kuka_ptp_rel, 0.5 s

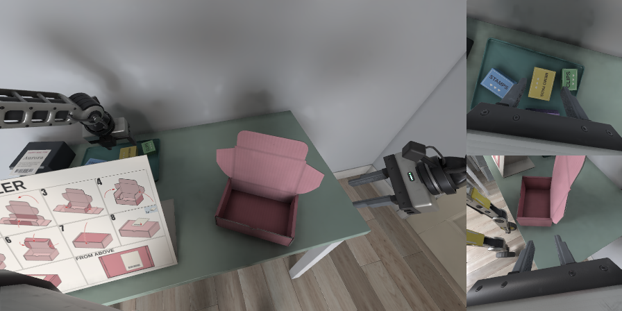R joints 38 65 -53 104 -77 62 -78, 407 -211 175, 5 64 -77, 98 12 17, 40. L joints 83 61 -120 74 -102 40 -129, 503 481 83, 31 15 -94, 44 -90 0, 68. Torso joints 482. Base. Head 12 50. Camera 115 16 591, 63 13 -77, 21 -98 0

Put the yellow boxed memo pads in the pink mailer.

L: PTP_REL {A1 -7.31, A2 -4.69, A3 0.38, A4 -7.61, A5 1.94, A6 -6.24, A7 -1.49}
